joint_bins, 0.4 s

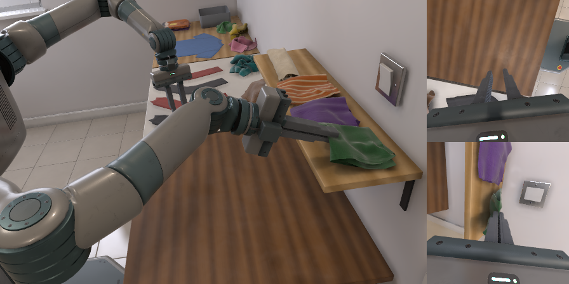R joints 87 41 -86 94 -155 56 -18, 890 -247 1121, 93 0 -37, 37 0 93, 3. L joints 106 53 -118 113 -85 63 -14, 565 269 933, 6 -16 -98, -94 -34 0, 28. Torso joints 712. Base. Camera 643 -810 1528, 2 83 -56, 99 -10 -11

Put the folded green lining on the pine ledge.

120 132 127 139 111 131 139 8 129 128 128 128 129 129 128 55 126 128 128 128
